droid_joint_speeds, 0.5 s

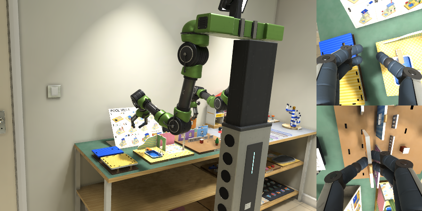R joints 12 28 74 10 -71 161, 665 -335 179, -13 -2 -99, -99 -10 13, 0, tips 0 -9 144, 12 8 146, -12 8 146. L joints 13 3 111 37 -106 59, 548 258 206, 50 7 -87, -29 -93 -24, 24, tips 0 21 145, 12 -20 146, -12 -19 146. Torso joints 744. Base. Camera -938 1119 680, 81 -56 -19, -56 -83 5

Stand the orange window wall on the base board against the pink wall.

[-0.17, -0.17, 0.44, 0.23, -0.39, -0.39, 1.00, 0.000, 0.000, 0.000, 0.000, 0.000, 0.000, 0.000, 0.000, 0.000, 0.00, 0.00, 0.00, 0.00, 0.00, 0.00, 0.81, 0.000, 0.000, 0.000, 0.000, 0.000, 0.000, 0.000, 0.000, 0.000, 0.000, 0.000, 0.000, 0.000]
